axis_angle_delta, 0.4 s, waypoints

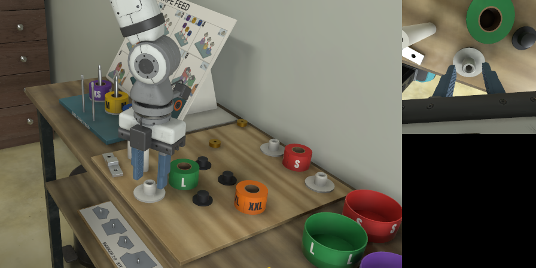R 377 -353 866, -1 1 -100, 49 -87 -1, 42. Camera 41 -984 1319, 51 73 -45, 84 -54 7

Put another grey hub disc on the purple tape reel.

position: 0.0 0.1 -1.4; rotation: -0.86 -0.03 0.51 0.6; gripper: 1.7
